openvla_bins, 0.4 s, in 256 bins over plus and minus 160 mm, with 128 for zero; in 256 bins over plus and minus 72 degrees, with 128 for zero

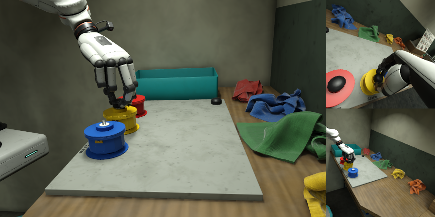R -127 -26 731, 6 95 31, 75 16 -64, 32, tips 21 38 176, 34 91 178, 9 92 178, -14 57 86, -30 57 78. Base. Camera 1095, -5 -95 -30

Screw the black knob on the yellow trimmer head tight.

128 128 127 132 198 151 31 128 130 127 128 127 128 127 127 128 128 129 125 127 129 124 128 128 128
